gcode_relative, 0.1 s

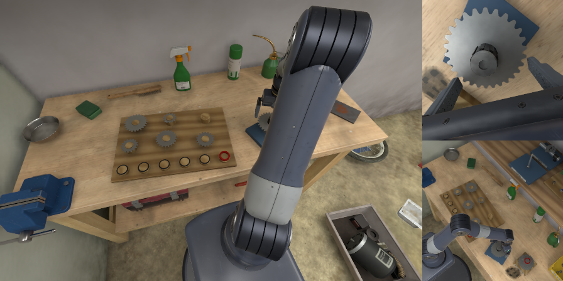R 447 -269 77, 1 0 -100, 43 90 0, 110. Camera 10 131 668, 55 -17 -82, -30 -95 0

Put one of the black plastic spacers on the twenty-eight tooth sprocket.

G91 G1 X-0.5 Y0.5 Z16.9 A0.0 B0.0 C0.0 S70.0
